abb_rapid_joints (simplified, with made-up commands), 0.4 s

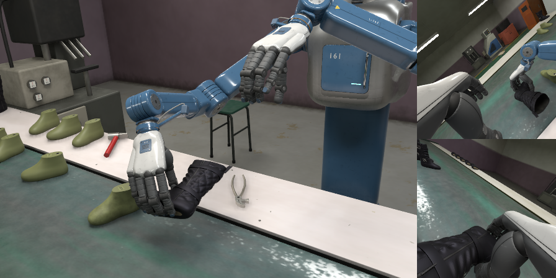R joints 62 25 -30 56 62 -75 -11, 967 -271 115, -12 22 -97, 91 42 -1, 74, tips 21 21 176, 30 122 178, 6 112 178, -18 114 173, -39 116 155. L joints 85 19 -63 102 43 -89 53, 799 -65 386, 27 -3 -96, -92 28 -27, 102, tips 22 -6 177, 30 -129 178, 6 -128 178, -18 -128 173, -39 -136 152. Torso joints 291. Camera 1686 323 671, -78 -50 -38, -52 85 -6
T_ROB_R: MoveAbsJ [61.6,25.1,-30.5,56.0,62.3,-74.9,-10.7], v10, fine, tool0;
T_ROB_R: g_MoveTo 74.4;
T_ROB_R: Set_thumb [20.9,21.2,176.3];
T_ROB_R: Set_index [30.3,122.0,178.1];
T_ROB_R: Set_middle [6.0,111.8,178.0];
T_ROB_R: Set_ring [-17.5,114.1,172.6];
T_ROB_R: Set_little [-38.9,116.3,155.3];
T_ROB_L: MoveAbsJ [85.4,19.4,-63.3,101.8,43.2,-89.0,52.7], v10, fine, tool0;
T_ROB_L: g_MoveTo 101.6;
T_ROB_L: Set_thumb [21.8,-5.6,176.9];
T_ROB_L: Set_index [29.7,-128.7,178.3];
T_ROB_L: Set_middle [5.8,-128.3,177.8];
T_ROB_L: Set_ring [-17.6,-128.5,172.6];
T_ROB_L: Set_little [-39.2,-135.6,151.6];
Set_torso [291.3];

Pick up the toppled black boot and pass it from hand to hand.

T_ROB_R: MoveAbsJ [60.8,27.9,-26.6,57.7,65.5,-82.9,4.6], v150, fine, tool0;
T_ROB_R: g_MoveTo 58.5;
T_ROB_R: Set_thumb [24.0,56.1,169.3];
T_ROB_R: Set_index [29.3,99.1,176.1];
T_ROB_R: Set_middle [6.0,95.8,175.0];
T_ROB_R: Set_ring [-17.5,110.1,172.6];
T_ROB_R: Set_little [-38.9,112.3,155.3];
T_ROB_L: MoveAbsJ [83.1,16.8,-66.0,107.4,35.2,-81.4,51.0], v300, fine, tool0;
T_ROB_L: g_MoveTo 97.3;
T_ROB_L: Set_thumb [21.8,-6.9,176.9];
T_ROB_L: Set_index [29.6,-126.7,177.3];
T_ROB_L: Set_middle [5.8,-125.5,177.8];
T_ROB_L: Set_ring [-17.6,-127.0,172.6];
T_ROB_L: Set_little [-39.3,-129.4,154.0];
